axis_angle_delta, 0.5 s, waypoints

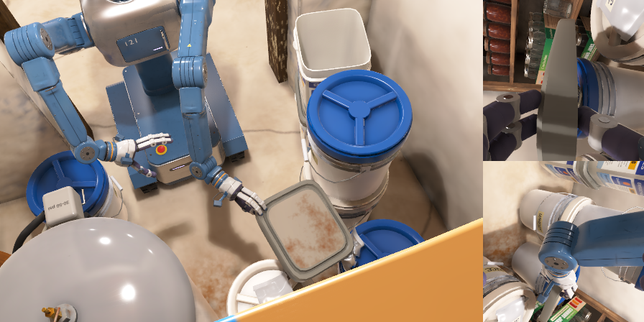R 518 -70 693, 9 79 -60, -26 60 76, 126, tips 0 -75 146, 12 74 147, -12 74 147. L 745 168 541, 82 51 -27, -17 -24 -96, 24, tips 0 16 142, 12 -25 148, -12 -25 148. Camera 1345 49 2024, -47 8 -88, 33 94 -9

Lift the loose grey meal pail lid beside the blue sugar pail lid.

right position: 0.0 0.0 0.0; thumb: 0.0 0.0 0.0; index: 0.0 0.0 0.0; middle: 0.0 0.0 0.0
left position: 1.0 -0.1 1.1; rotation: 0.64 -0.76 0.14 3.8; gripper: 0.9; thumb: 0.0 -2.5 -1.2; index: 0.0 3.2 -1.4; middle: 0.0 3.1 -1.4
